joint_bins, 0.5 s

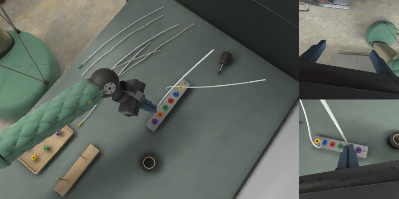R joints 88 8 -90 89 48 -63 58, 870 279 92, 63 36 -69, 53 -85 5, 2. L joints 118 5 62 133 53 88 35, 153 641 321, 0 0 -100, 0 -100 0, 110. Torso joints 516. Camera 1042 65 1135, -19 21 -96, 71 71 2

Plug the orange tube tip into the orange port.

121 125 130 123 114 133 150 0 128 128 127 127 127 129 128 255 126
